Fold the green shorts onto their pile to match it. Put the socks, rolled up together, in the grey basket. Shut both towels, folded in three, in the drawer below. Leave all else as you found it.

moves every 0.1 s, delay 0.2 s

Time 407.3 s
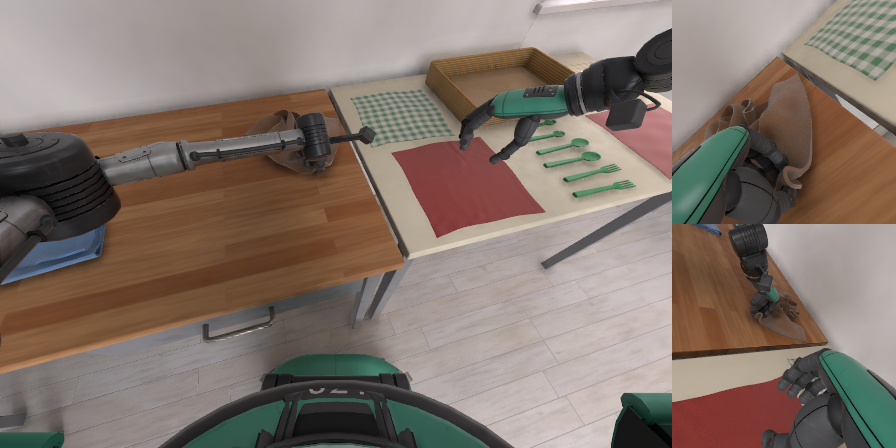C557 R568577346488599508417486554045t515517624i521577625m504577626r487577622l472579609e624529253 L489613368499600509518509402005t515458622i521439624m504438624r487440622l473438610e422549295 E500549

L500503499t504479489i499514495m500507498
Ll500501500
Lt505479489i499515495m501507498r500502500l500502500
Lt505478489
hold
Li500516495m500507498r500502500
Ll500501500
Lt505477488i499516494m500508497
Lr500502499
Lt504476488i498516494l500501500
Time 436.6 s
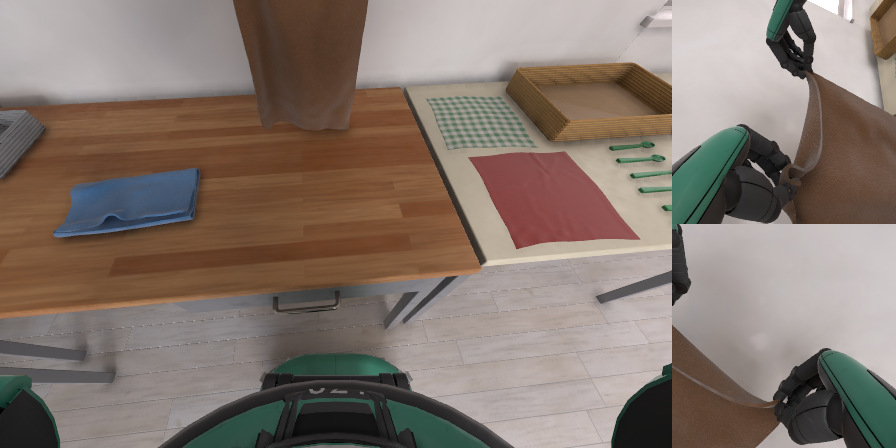C557 R514499402480579558474438574000t514548621i520560626m504551622r487552622l473554609e581502292 L466502396500579562422539450000t517456622i522440625m504442625r487446622l473445610e410511291 E500549

R511513488497500500500e517501492 L511512489498500500500
R511511487497500500500 L512511488497500499500e494500496
R512511487497500499500 L512511488497500499500e495500497
R512510487497500499500 L512509487497500500500
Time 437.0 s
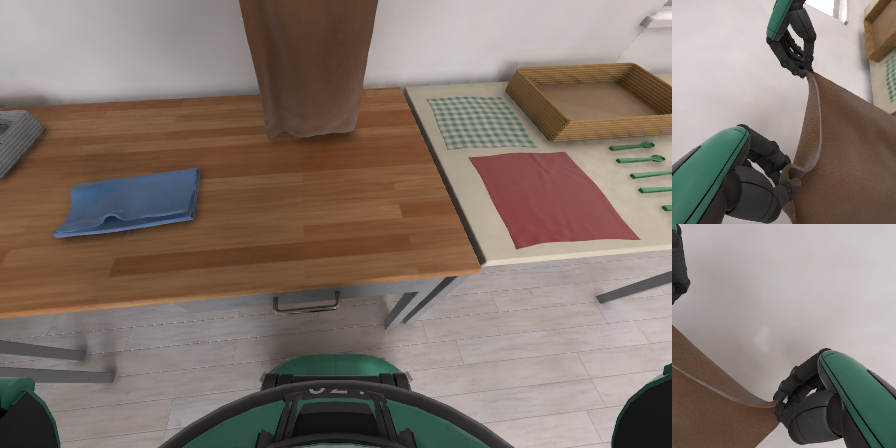C557 R519505398480581556474441576000t514548621i520560626m504551622r487552622l473554609e588503289 L470508392500581559423538449000t517456622i522440625m504442625r487446622l473445610e407513290 E500549

R512511486497500499500 L512511486497501500500
R511510486497500499500 L511510486497501500500
R509510486497500499500 L509510486497500500500
R506510486497500499500 L508510486497500500500
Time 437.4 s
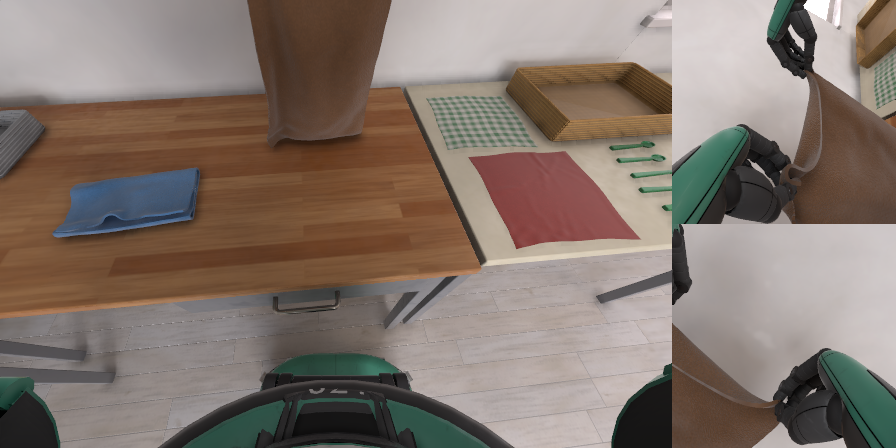C557 R523509393481583553473444578000t514548621i520560626m504551622r487552622l473554609e593504287 L475512386501583556423536448000t517456622i522440625m504442625r487446622l473445610e406513289 E500549

R504511486497499499500 L506511486497499499500
R504512486496499500500 L503512486497499499500
R503513486496499500500 L503513486497499499500
R503512485497499500500 L503513486497499499500
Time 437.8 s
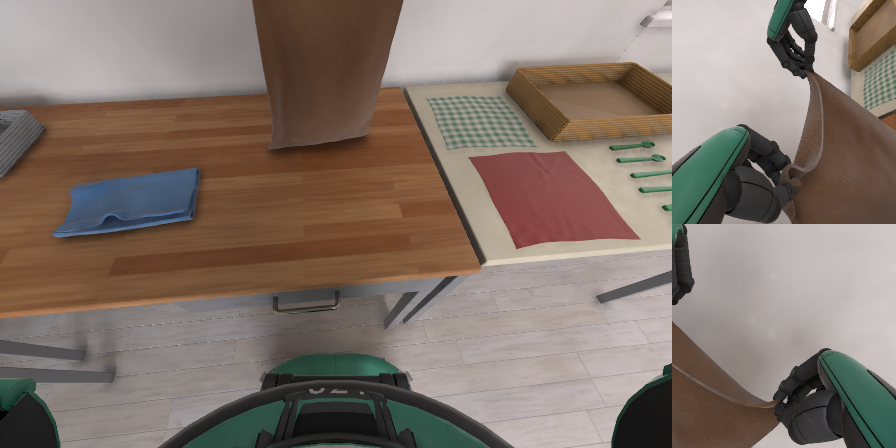C557 R526514387482585550472447580000t514548621i520560626m504551622r487552622l473554609e599506284 L478517380501585553424535446000t517456622i522440625m504442625r487446622l473445610e404514288 E500549

R503513485497500500500 L503513486496499499500
R503513486496500500500e508501493 L503513486496499499500
R502514486496499500500e507499493 L503513486497498499500
R502513485496499500500e507502494 L502513485497498499500
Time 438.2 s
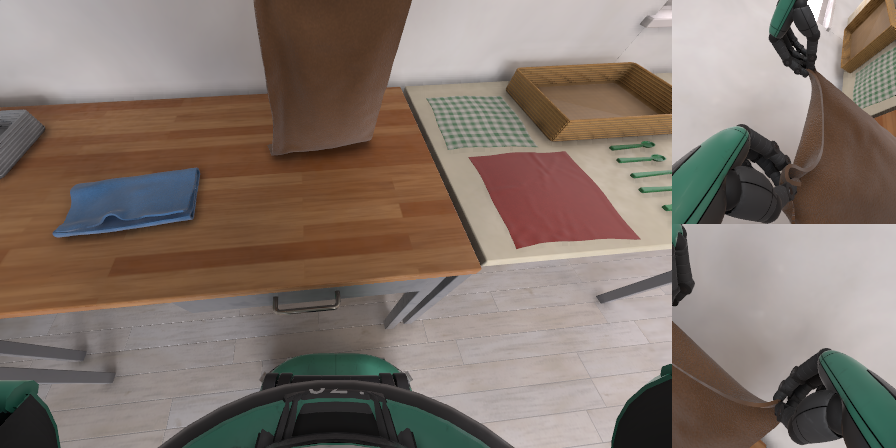C557 R527521380482588545472452583000t514548621i520560626m504551622r487552622l473554609e604508280 L479524374501588548425533442000t517456622i522440625m504442625r487446622l473445610e400517285 E500549

R502515485496499500500e508504493 L502514485497499500500
R502513486497499500500e508504493 L502513486497499500500
R502514486497500500500 L503514486496499499500
R502513485496500500500 L502514486496499499500
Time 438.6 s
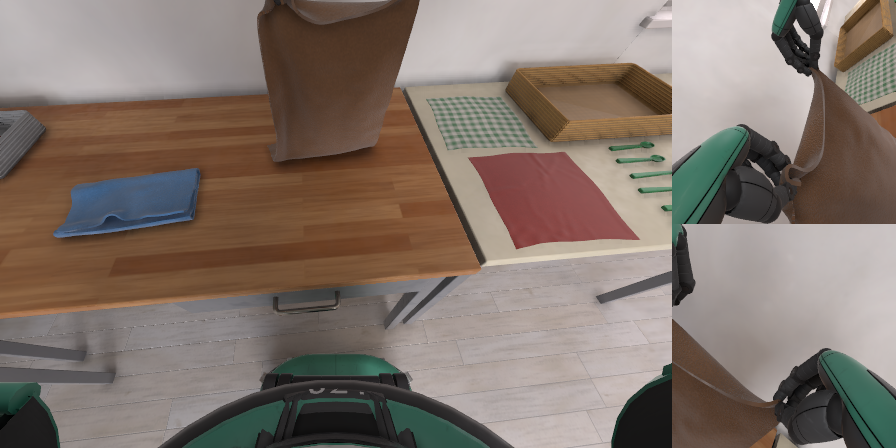C557 R528526374481590540471456585000t514548621i520560626m504551622r487552622l473554609e607509278 L480529368501589545427531440000t517457622i523440625m504442625r487446622l473445610e397518284 E500549

R501514485496499500500 L502514485497499499500
R502514486496499500500 L502514485497498499500e493502494
R501514486496500500500 L501514486496498499500e495500495
R501514486496500500500 L501513486496498499500
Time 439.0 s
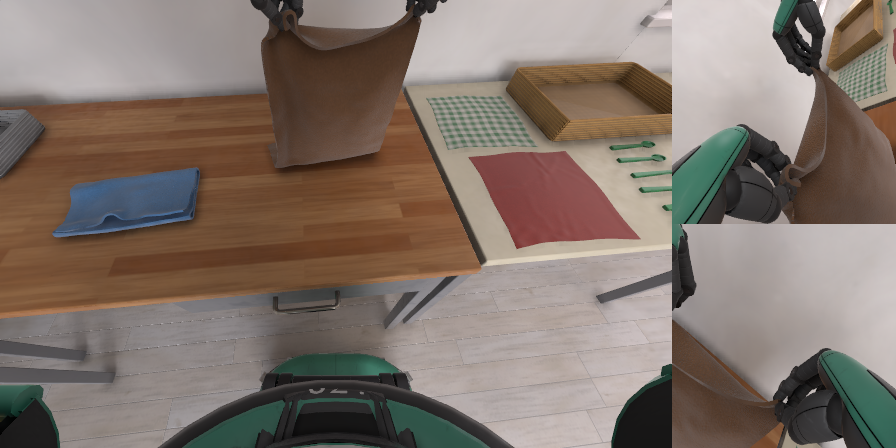C557 R529532368481591536470460586000t514548621i520560626m504551622r487552622l473554609e610511275 L481535362502591541428530437000t517457622i523440625m504442625r487446622l473445610e395520282 E500549

R501514486496500500500 L501513486496498499500
R501514486495500500500 L501514486495498499500
R501513486495500500500 L502514487494499499500
R501514486495501500500 L502514487495498498500
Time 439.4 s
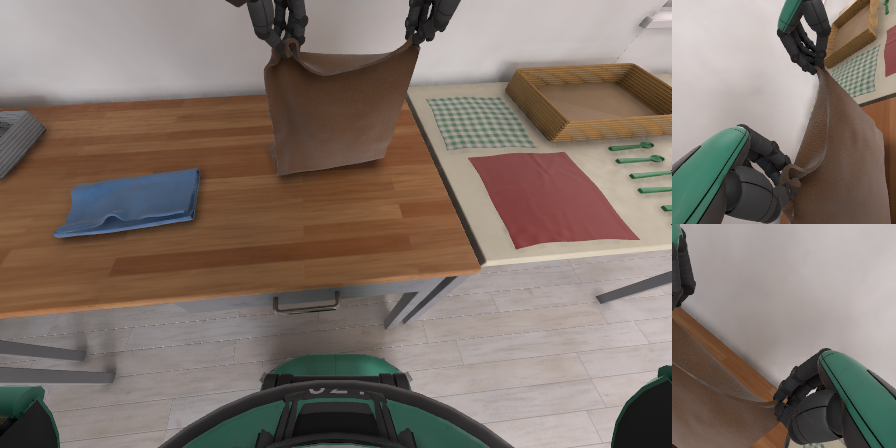C557 R530539362481593531470465589000t514548621i520560626m504551622r487552622l473554609e612513272 L481541356502593535431527433000t517457622i523441625m504442625r487446622l473445610e393521280 E500549

R501514486495501500500 L501514486495498498500
R501514486495500500500 L501514486495498499500
R501514486495500500500 L501514486495498499500
R501514486495501500500 L501514486495498499500
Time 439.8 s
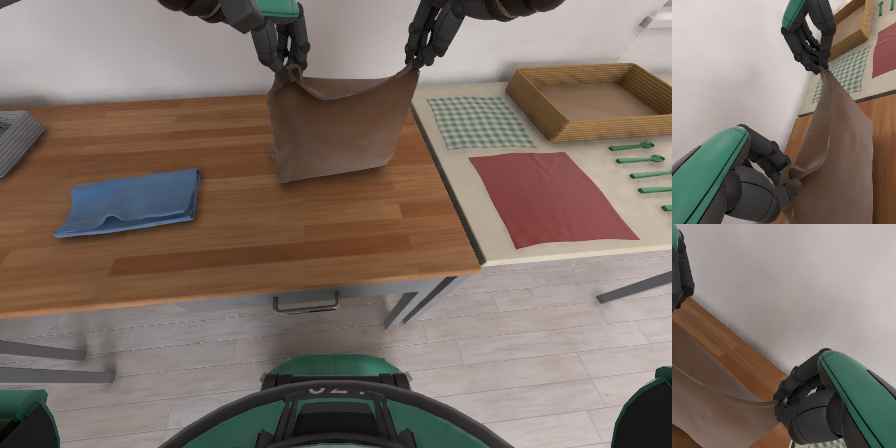C557 R530546355481595523471472592000t514548621i520560626m504551622r487552622l473554609e615515270 L482548349504596527434523429000t517457622i523441625m504442625r487446622l473445610e391524278 E500549

R501514487495501500500 L501514487495498499500
R501514487495500500500 L501515487495498499500
R501514486496500500500 L501515487495498498500
R501514486496500499500 L502514487495498498500t503473486
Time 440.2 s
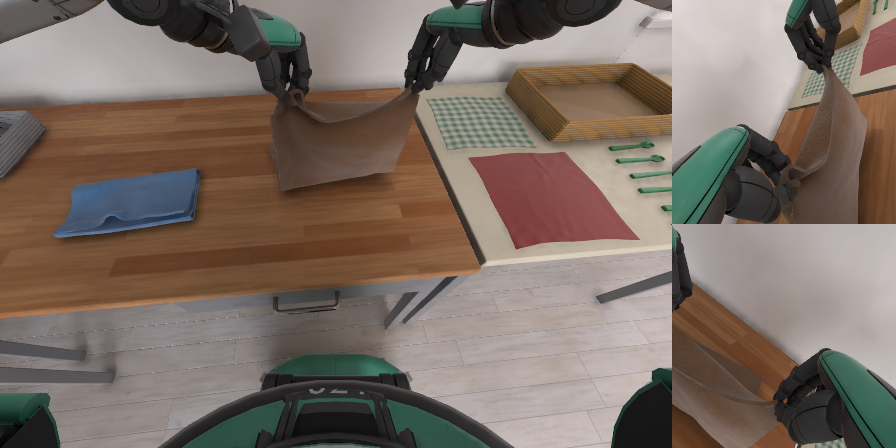C557 R531552349481597516472479594000t514548621i520560626m504551622r487552622l473554609e616517268 L482555343505598520436519425000t516457622i523441625m504442625r487446622l473445610e389526277 E500549

R501514486495501499500 L502514486495498499500
R501514487495501500500 L501514486495498499500r500501500e497501497
R501515487495501500500e503501495 L501514487495498498500l500501500e498501497
R501515486495500500500e503500495 L501514487495498498500
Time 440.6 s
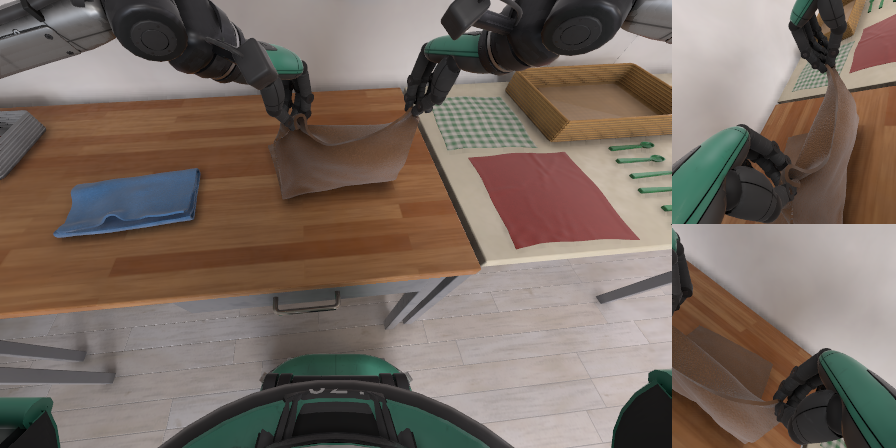C557 R531558343482598510473485595000t514548621i520560626m504551622r487552622l473554609e618519266 L483561336506599514439515422000t516457622i523441625m504442625r487447622l473445610e388527276 E500549

R501513487495500500500 L501515487495498499500i497518493
R501514487495501500500 L501515487495498499500m500509496
R501513488496501500500 L501513488495499499500
R501512489497500500500 L501511490496499499500
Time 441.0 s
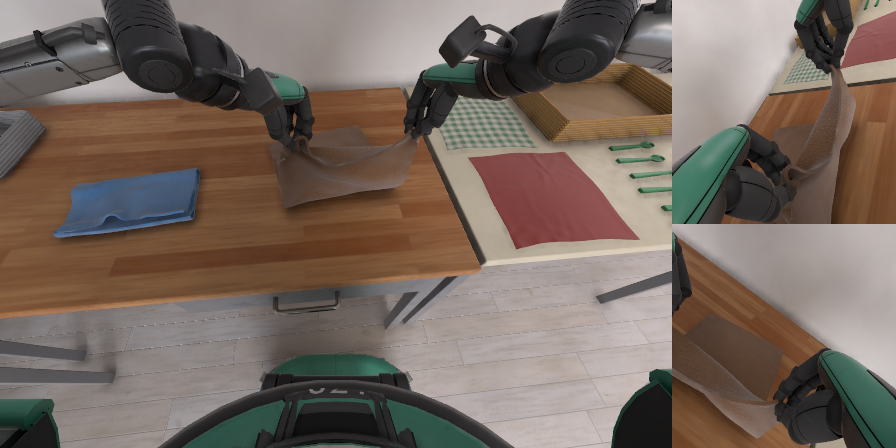C557 R532564337482598503473492596000t514548621i520560626m504551622r487552622l473554609e619519264 L484568331508599507442510419000t515457622i520441625m504443625r487447622l472445610e387529274 E500549

R501509492497500500500 L500509493497499499500i500519493
R500506495 L500506494498499499500
R500503497499500500500
hold
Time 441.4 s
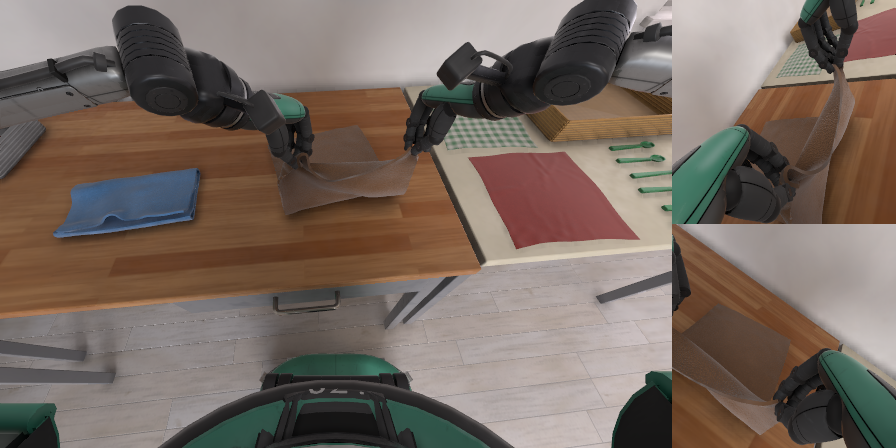C557 R532569334482598500474495596000t514548621i520560626m504551622r487552622l473554609e620521263 L484572327510599502443507418000t515457623i521441625m503443625r487447622l473445610e386530273 E500549

Lt504472485
R500499500
L500500500
hold
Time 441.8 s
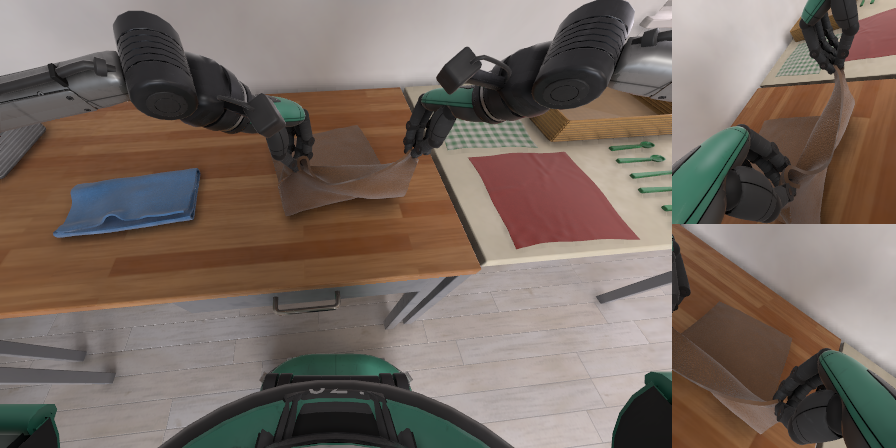C557 R532569333482598499474496596000t514548621i520560626m504551622r487552622l473554609e620521263 L484572327510599502443507418000t515457623i521442625m503443625r487447622l473445610e386530273 E500549

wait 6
R501501500 L501503499499499500500
R501503501499499500500 L503506499
R502506503498499500500 L504511498498498500500
R503508504498498499500 L505514498497496500500
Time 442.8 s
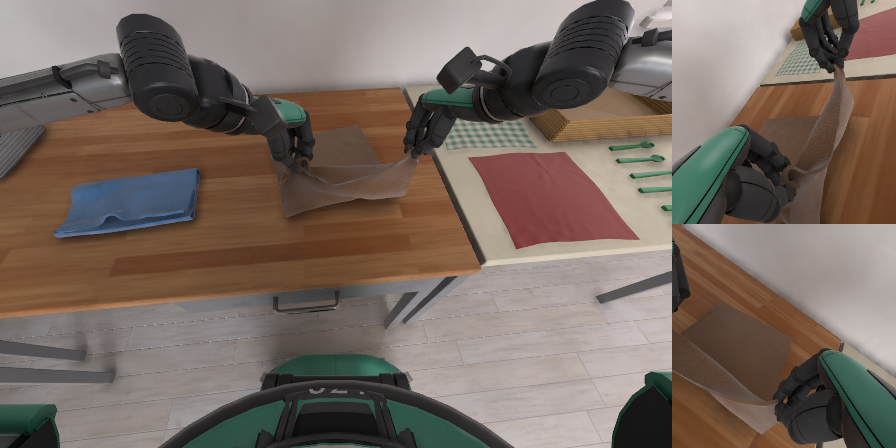C557 R533569334482598499473496596000t514548621i520560626m504551622r487552622l473554609e620521263 L485573327510599501444506417000t515457623i521442625m503443625r487447622l473445610e387531274 E500549

R503509505498498499500 L506517498496495500500
R503510507497498500500 L506518499496495500500
R503510508497498500500 L505517499496496500500
R502509509498498500500 L504515500496496500500
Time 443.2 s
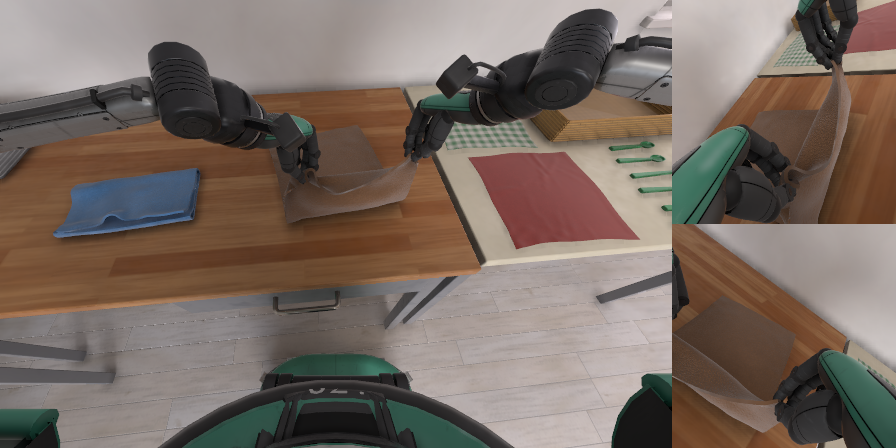C557 R534573336482598495470500596000t514548621i520560626m504551622r487552622l473554609e619522264 L487580326510599496449502414000t515458623i521442625m503443625r487447622l473445610e389534277 E500549

R500508509498498499500 L503513501496495500500e505502506
R500508510497498499500 L501512501496494500500e505501505
R499508512497498500500 L500510503496494500500
R498506513497499500500 L499508505496493500500
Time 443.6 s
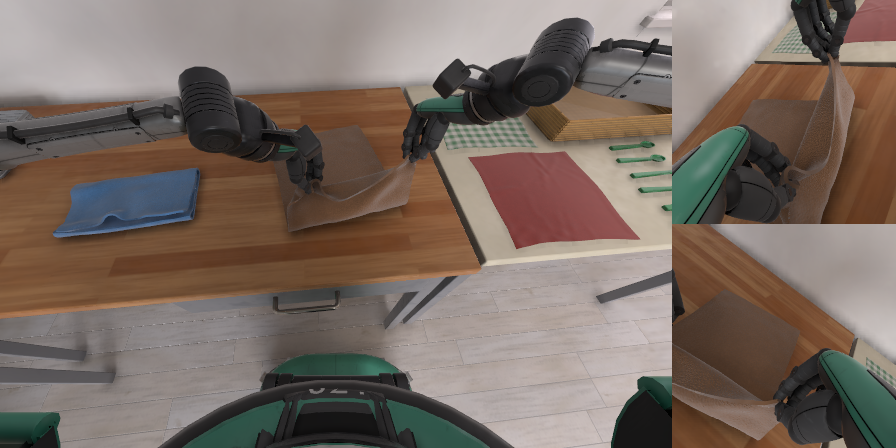C557 R534577340484598490467504594000t514548621i520560626m504551622r487552622l473554609e617522268 L488586326511599491456497410000t515458623i521442625m503443625r487447622l473445610e391535279 E500549

R497506515497499499500 L498507507495492500500
R497505517497499499500e488497516 L498506509496492500500
R496506518497499499500e487496516 L498506511496493500500
R496505519498499500500 L498506513496493500500
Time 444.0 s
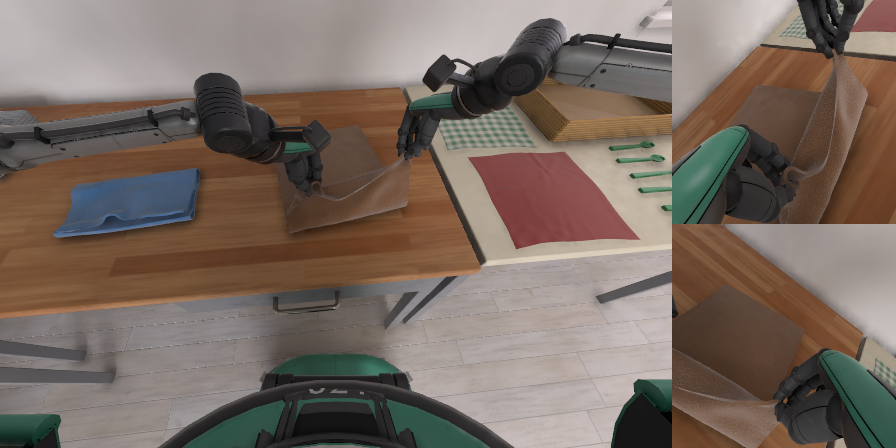C557 R533580346485598485466509593000t515548621i520560626m504551622r487552622l473554609e613522274 L488589328512598486466491407000t514458623i521442625m503443625r487447622l473445610e393536281 E500549

R496505518498499500500 L498505513496493500500
R496507517497499499500 L498506511496493500500
R496508516 L498505511496493499500
R496508515498500499500 L498506510496493499500
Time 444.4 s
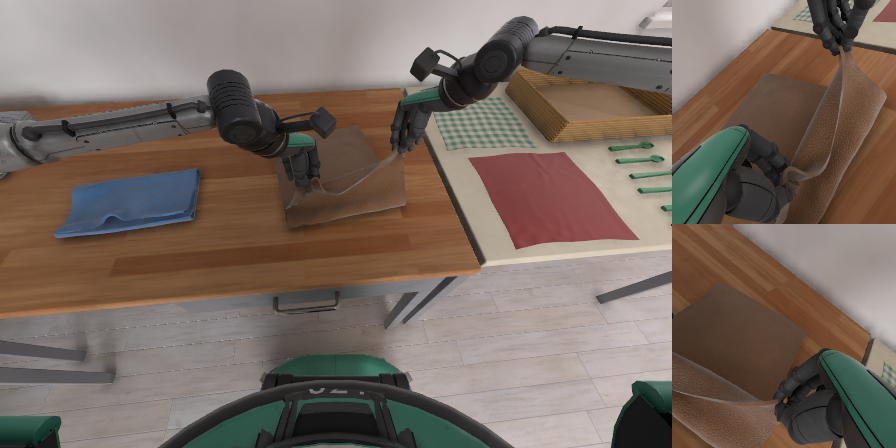C557 R531583353485597481464513593000t515548621i520560626m504551622r487552622l473554609e609522279 L487592333513597481474485405000t514458623i521442625m503443625r487447622l473445610e396537283 E500549

R497509514498500499500 L497507509497493500500r500501500
R496510513498500499500 L497507509497493500500
R496512512 L497507509497493500500
R496513512498500499500 L497507509497493500500m501509496
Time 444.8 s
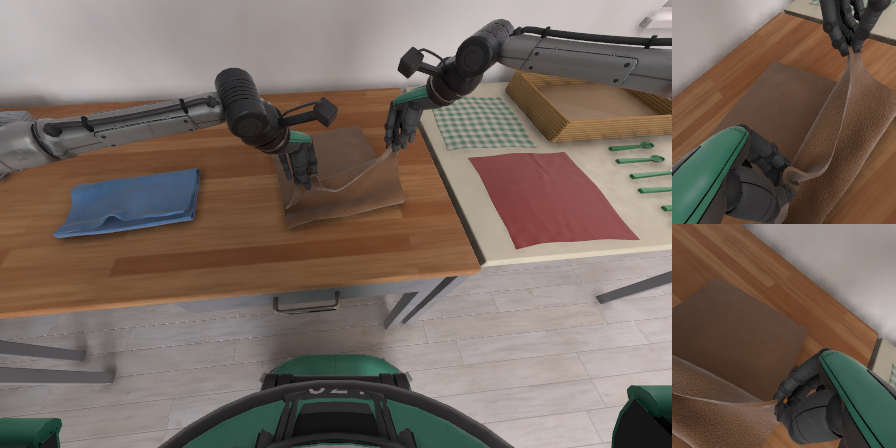C557 R529587360487596477464517592000t515548621i520560626m504551622r487552622l473554609e601524286 L486595338517596477485479403000t514458623i521443625m503443625r487448622l473445610e398539285 E500549

R497512512 L497507508497494500500
R496513512498500499500 L497508508497494500500
R496514511 L496508508497494500500
R496514511498501499500 L496508508497494500500
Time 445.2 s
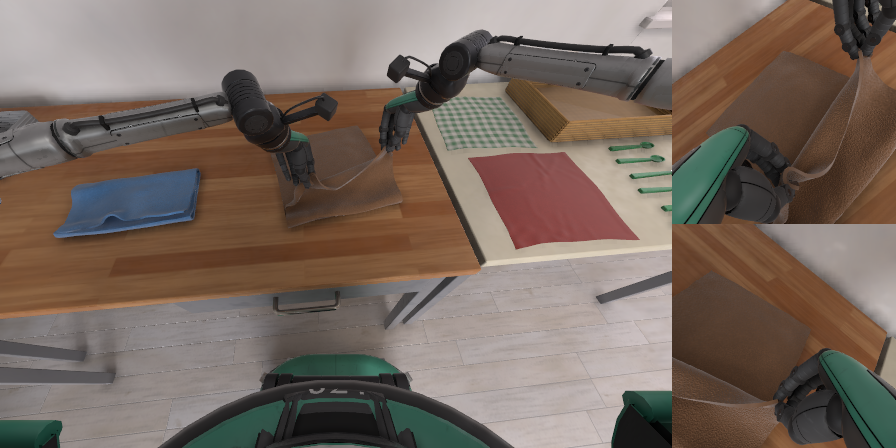C557 R528592364488596475464520591000t515548621i520560626m504551622r487552622l473554609e597527289 L485598341519595474493475403000t514458623i521443625m504443625r487448622l473445610e400540286 E500549

R497513511e486504509 L497507508498494500500
R497513510499500499500 L497507508498494500500e505500504
R497514510499500499500 L497508507497495500500
R497514510498500499500 L498507507497496500500
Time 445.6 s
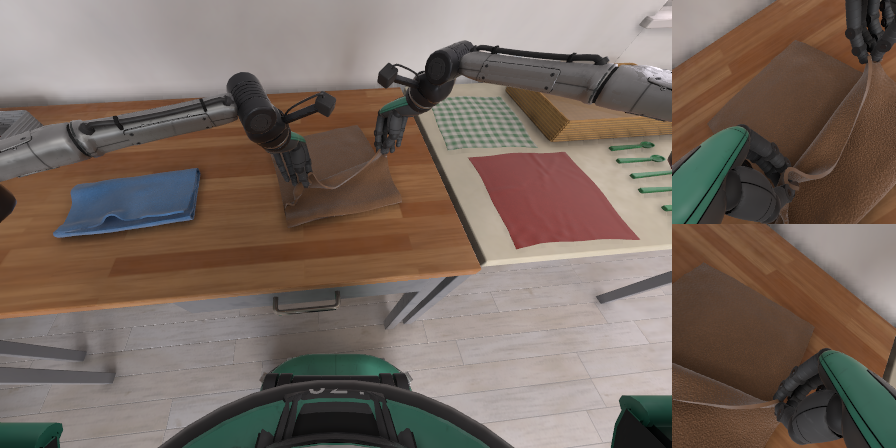C557 R526598370489595472465523591000t515548621i520560626m504551622r487552622l473554609e590530294 L484602345521594472503471404000t514458623i521443625m504443625r487448622l473445610e402541287 E500549

R497513508 L498507506498497500500
R498511507499500500500 L498506506498497500500
R499508505 L498504504
R499506503 L499503502499498500500
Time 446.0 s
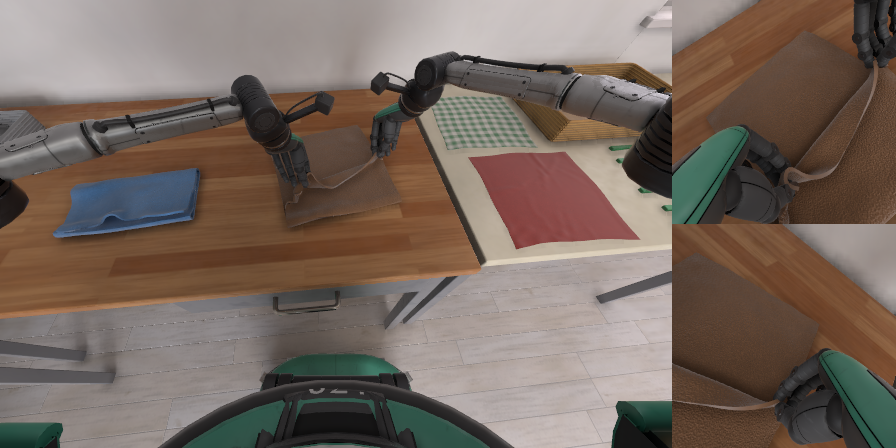C557 R525604373490595469465526590000t515548621i520560626m504551622r487552622l473554609e583534297 L483605348523592469507467406000t513458623i521443625m504443625r487448622l473445610e404542289 E500549

R499502502500500499500
R500500501 L500500500
hold
hold
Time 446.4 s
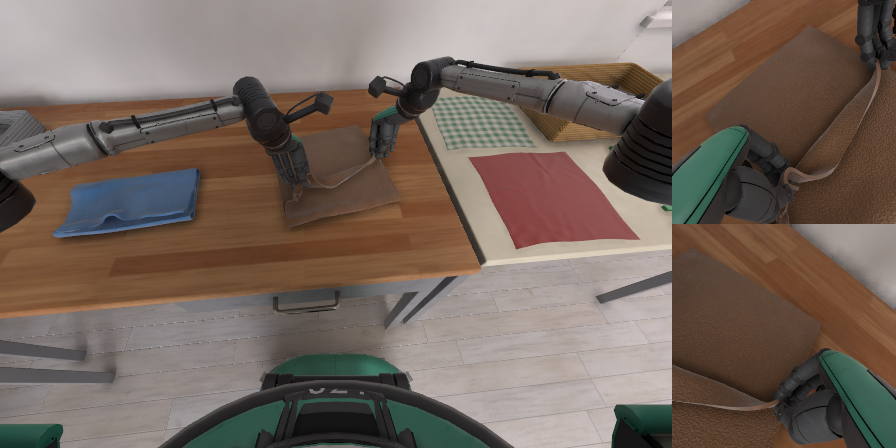C557 R525606374490594468465526590000t515548621i520560626m504551622r487552622l473554609e581535297 L482606348523592469509466406000t513458623i521443625m504443625r487448622l473445610e405542289 E500549

hold
L501497497
L503495495501500500500
L504492493
L505491491502500500500
L506491490503500500500
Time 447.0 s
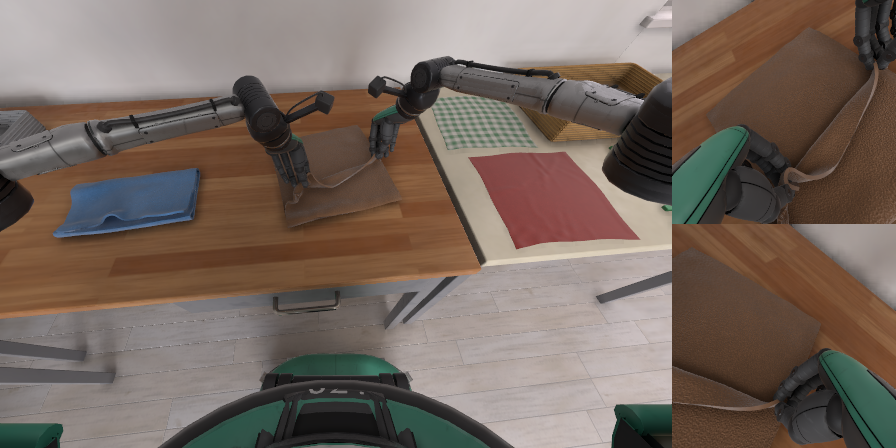C557 R525606374490594469465526590000t515548621i520560626m504551622r487552622l473554609e582535297 L483604347523592470509467406000t513458623i521443625m504443625r487448622l473445610e404542289 E500549

L506492490503500500500
L505494491502500500500
L504496493502500500500
L503498495502500500500
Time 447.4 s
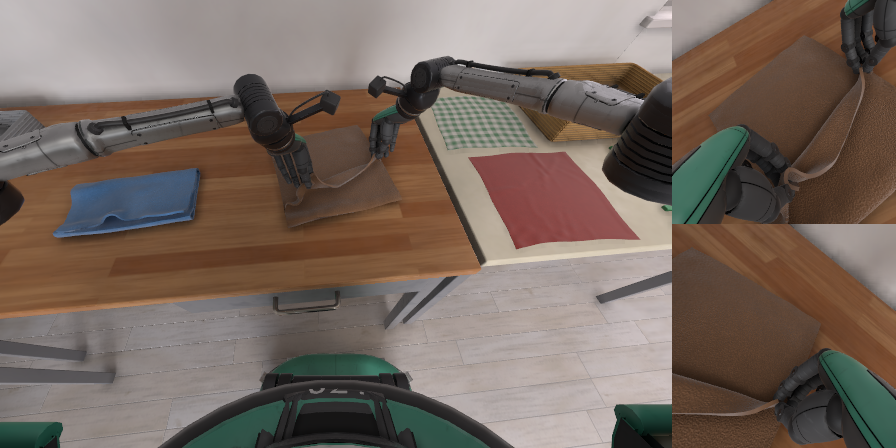C557 R525606374490594469465526590000t515548621i520560626m504551622r487552622l473554609e582535297 L486601343523594474509471405000t513458623i521443625m504443625r487448622l473445610e403541288 E500549

hold
L501503499
L500507501498500500500
L499510502
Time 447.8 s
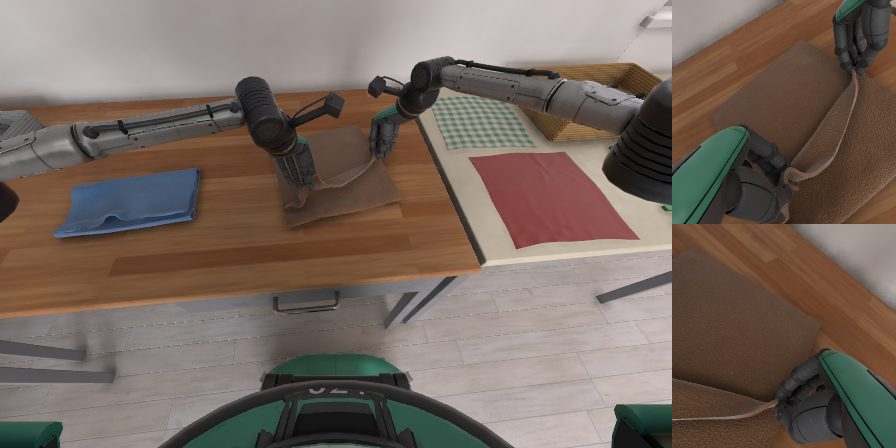C557 R525606374490594469465526590000t515548621i520560626m504551622r487552622l473554609e582535297 L487600342523594476509473404000t513458623i521443625m504443625r487448622l473445610e403541288 E500549

L499510503498500499500
L499509503498500499500
L499506502
L500503501
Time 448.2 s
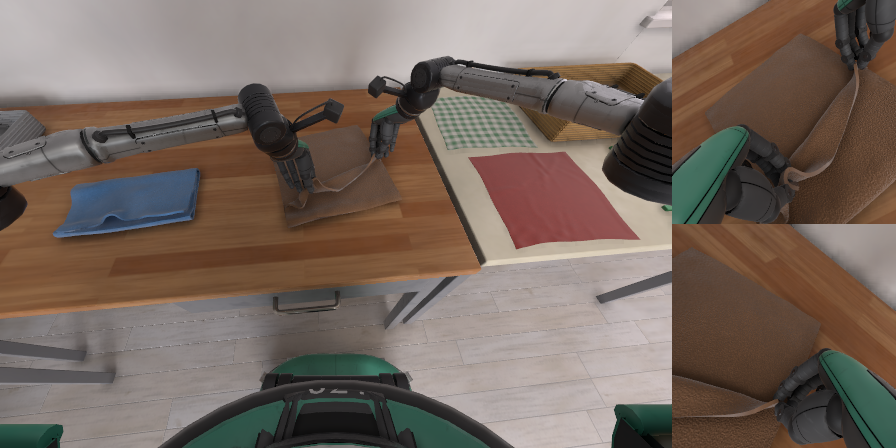C557 R525606374490594469465526590000t515548621i520560626m504551622r487552622l473554609e582535297 L486604342524593473509470405000t513458623i521443625m504443625r487448622l473445610e403543288 E500549

hold
hold
hold
R500497498 L499498499500501500500
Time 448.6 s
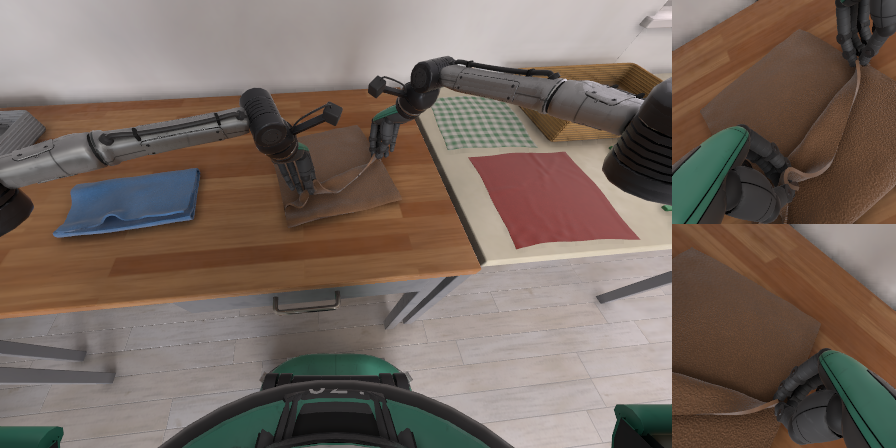C557 R525606374490594469465526590000t515548621i520560626m504551622r487552622l473554609e582535297 L486606343524593472509469405000t513458623i521443625m504443625r487448622l473445610e404543288 E500549

R501494496501500501500 L499495499501502501500e498494500
R502490494 L500492498502503501500
R503488492502500501500 L500490496503504501500
R503485490502500501500 L500489494504505501500
R503484488502500501500 L500488494505506500500
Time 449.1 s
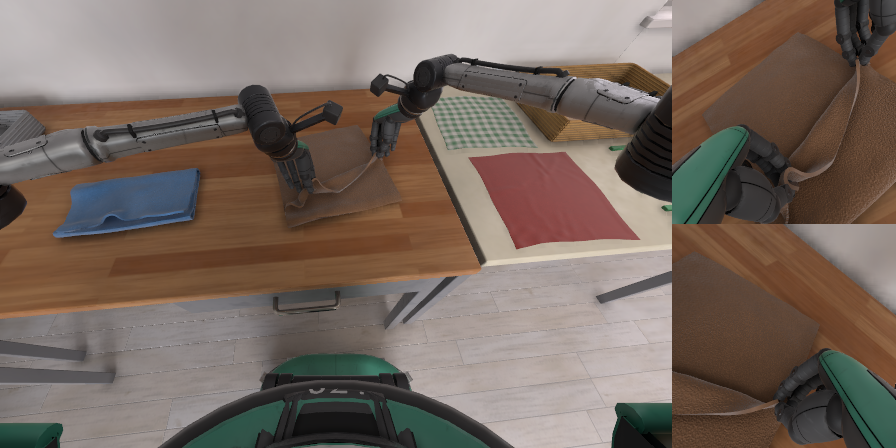C557 R525603373490595470465525590000t515548621i520560626m504551622r487552622l473554609e584533296 L486604343523594473506471405000t514458623i521443625m504443625r487448622l473445610e403542288 E500549

R503483487502500501500 L500488493505506500500
R504484487502500501500e516488491 L501488492504506501500
R504484487502500501500 L501489492504507501500
R504485486502500501500 L501489492504507501500
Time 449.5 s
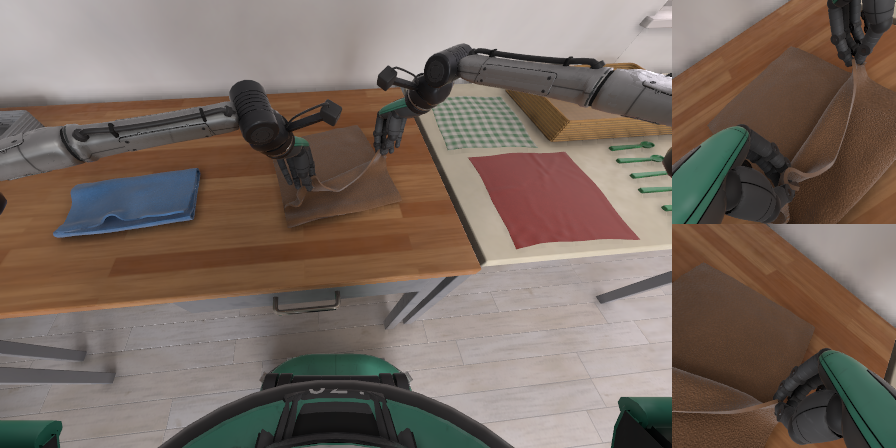C557 R527596368488596473465521591000t515548621i520560626m504551622r487552622l473554609e593528292 L486599340520596478498478402000t514458623i521443625m504443625r487448622l473445610e400540286 E500549

R504485485502500501500 L502489491504507501500
R504484485503500501500 L503489489504508500500
R505485485503500501500 L504489488504508500500l500501500
R505485484503501501500 L504489487504508500500
